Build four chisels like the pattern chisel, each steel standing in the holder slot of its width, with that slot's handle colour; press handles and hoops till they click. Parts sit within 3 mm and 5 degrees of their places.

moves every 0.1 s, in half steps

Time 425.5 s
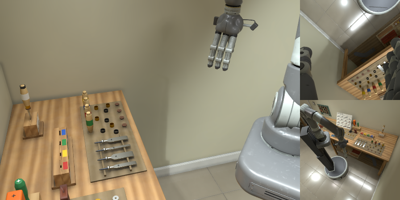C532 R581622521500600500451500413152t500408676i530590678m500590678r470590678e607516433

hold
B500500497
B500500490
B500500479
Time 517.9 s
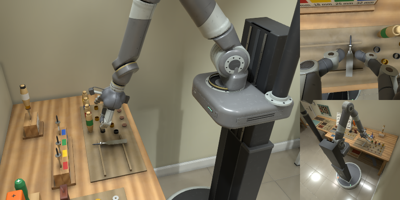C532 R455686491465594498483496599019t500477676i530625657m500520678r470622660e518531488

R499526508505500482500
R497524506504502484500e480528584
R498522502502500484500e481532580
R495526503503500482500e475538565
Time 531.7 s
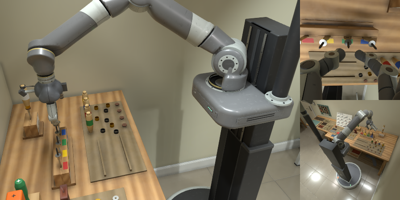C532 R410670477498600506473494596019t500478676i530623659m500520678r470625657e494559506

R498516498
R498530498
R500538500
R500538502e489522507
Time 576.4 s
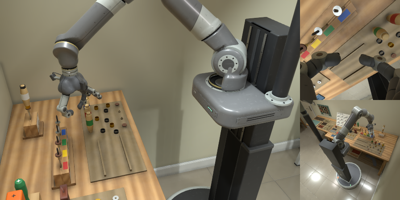C532 R428673495499600500547501588033t500470658i530623659m500527660r470625657e506544506

R539520598e521496553
R539522598
R539526596
R539528594
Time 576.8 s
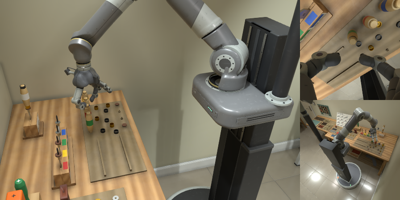C532 R437678516499600500547501588033t500470658i530623659m500527660r470625657e510543517

R537530594
R537532596e513514548
R537534594e513518552
R537536594e513518550
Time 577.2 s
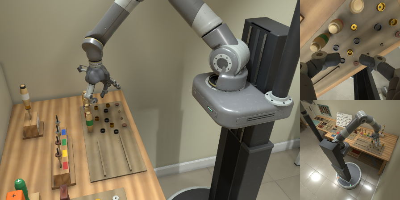C532 R445685537499600500547501588033t500470658i530623659m500527660r470625657e514546528

R535538592502502498500e511522548
R536540590
R536542590
R536544590
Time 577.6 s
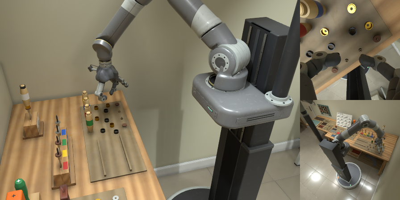C532 R453695558500600500548500588033t500470658i530623659m500527660r470625657e516551539

R534548588
R531548579
R525542564
R518534545
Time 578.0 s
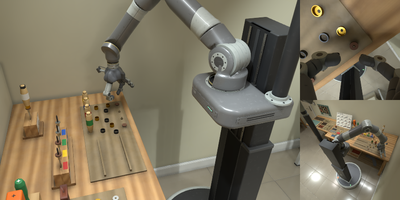C532 R459705574500600500548500588033t500470658i530623659m500528660r470625657e518560548

R509518521
hold
hold
hold
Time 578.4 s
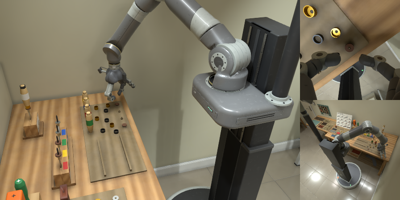C532 R459706575500600501548499588033t500470658i530623659m500528660r470625657e518562550

R502514500t500504500i500502498m500496500
R502528498t500503499i500501499m500495498r500499501
R502534498t500510496i500499501m500484493r500494505e496524514
R500534500t500501500i500502498m500497499r500500501e496524514
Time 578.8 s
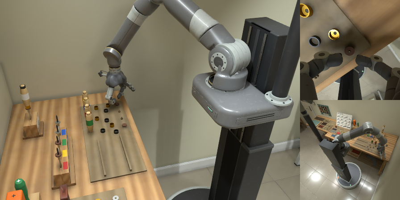C532 R460712575500600501548499588018t500476656i530621660m500518656r470622659e517565551

R502532500t500508497i500500499m500487495r500497503e493522507
R500524498t500499502i500503497m500506504r500503497e492516503
R500516498i500505496e496510501
R500508500t500497502i500503497r500502498e498504500
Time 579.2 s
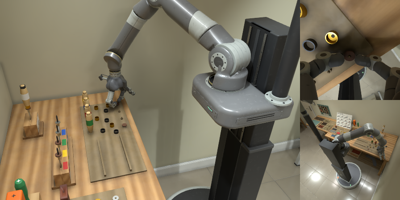C532 R460717575500600501548499588020t500477657i530622659m500521660r470620661e516569553

Ri500504496r500503497e498502500
Rr500503497
Rr500505496
hold
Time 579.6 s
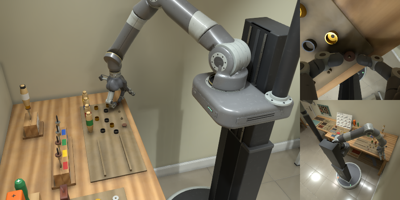C532 R460717575500600501548499588023t500475658i530624657m500523660r470621661e515569552

Rt500505500m500496500
Rm500495500r500503497
Rt500505500m500495500
Rt500503500m500495500
Rt500498500m500498500
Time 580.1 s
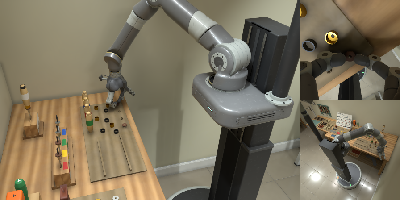C532 R460717575500600501548499588015t500480658i530625657m500518661r470621660e515569552

Rt500500499i500498502m500497498r500502498
R500500500i500494505r500499500
R500494500t500503499i500493506m500497499r500498501
R500488500i500492506m500497499r500499501
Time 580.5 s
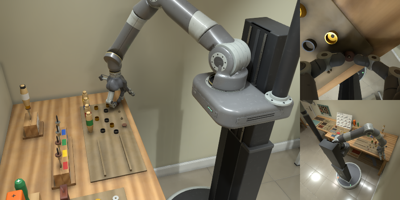C532 R460717575500600501548499588015t500479658i530620661m500517660r470616664e515569552

R500480500i500493506r500501499
R500474498i500494505
R495466489t500502499i500495503
R489460476i500499500r500497502
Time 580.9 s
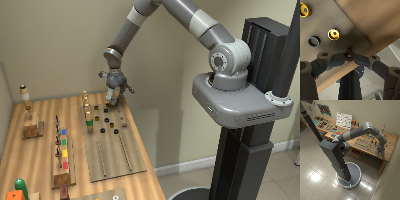C532 R460711574500600501548499588015t500479658i530612667m500517660r470617664e517565551

R480446459i500500499r500496503
R474438442i500499500r500495503
R467436431
R466440424i500499501r500497502
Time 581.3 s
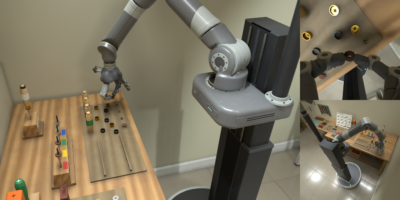C532 R454698563500600501548499588015t500479658i530610667m500517660r470611667e516555542

R465444422498500500500e498466459
R463448420e497470461
R463450420e494474459
R461454418
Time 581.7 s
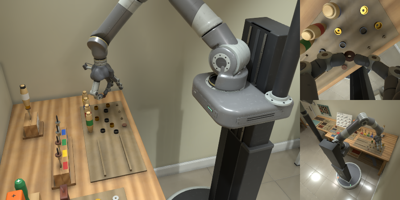C532 R446686545500600501548500588015t500479658i530610668m500517660r470610668e515547532

R461458416
R460458415
R460462415
R458466413
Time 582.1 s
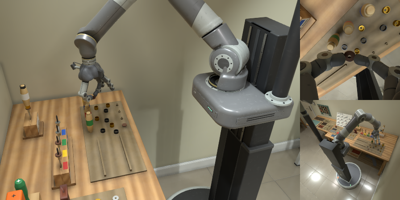C532 R437677526500600500548500588015t500479658i530610668m500517660r470610668e512544522

R460470411e485498464
R458472411
R460476411
R458482409
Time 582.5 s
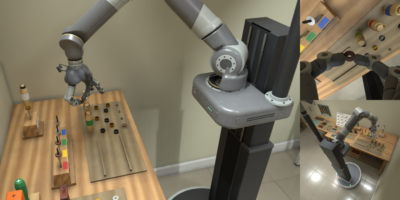C532 R428671507500600500548500588015t500479658i530610668m500517660r470610668e508544512

R457490407
R456496409
R458506413498500502500
R463518418e466532469
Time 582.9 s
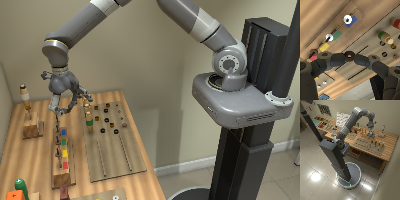C532 R419670486500600500548500588015t500479658i530610668m500517660r470610668e501548502

R471524437e471532476
R478522456e478526481
R489514478
hold
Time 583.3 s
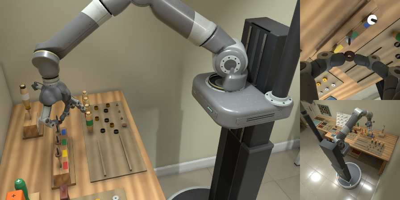C532 R414674476500600500548500588015t500479658i530610668m500517660r470610668e496554498

hold
hold
R485508508
R472516514
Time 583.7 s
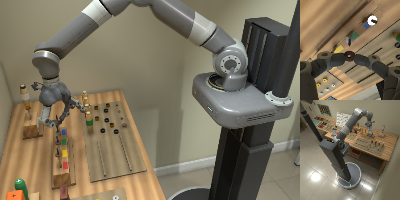C532 R414675476499600499548501588015t500479658i530610668m500517660r470610668e495555498

R480518511
R493512503
R500510500
R502512498
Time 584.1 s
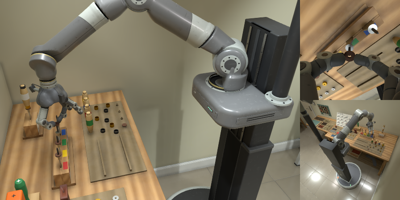C532 R410678478500600499548501588015t500479658i530610668m500517660r470610668e493559498

R500520500
R500522500
R500524500
R500524500
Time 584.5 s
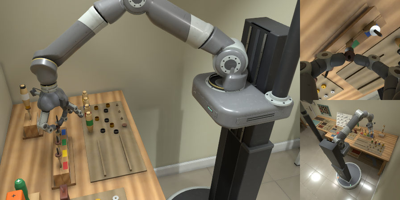C532 R410683478499600499548501588015t500479658i530610668m500517660r470610668e492561498

R500520500
R500514500
R500510500
R500508500
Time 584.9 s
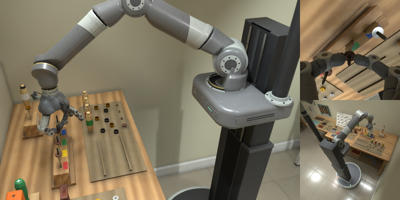C532 R410687478499600499548501588015t500479658i530610668m500517660r470610668e491563498

hold
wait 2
Rt500501499m500498499
R500500500500498500500t500499500m500499500
Rt500498500m500502500
